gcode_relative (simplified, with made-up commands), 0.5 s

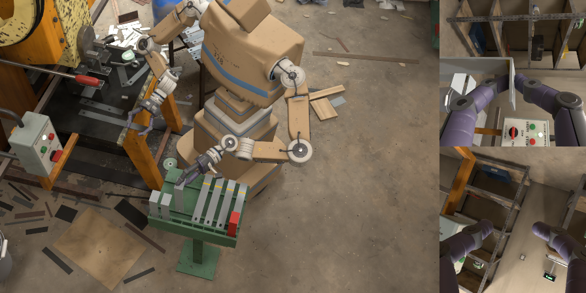R 530 -118 106, 90 13 -42, -28 90 -33, 42, tips 0 -30 146, 0 29 146. L 622 280 264, 99 -4 -13, 13 0 99, 0, tips 0 7 145, 0 -6 146. Base. Camera 1111 885 1655, -42 -37 -83, -71 70 5

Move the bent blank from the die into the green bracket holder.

T2 G91 G1 X23.2 Y13.9 Z-3.0 A-0.3 B-0.2 C0.6 S0.0
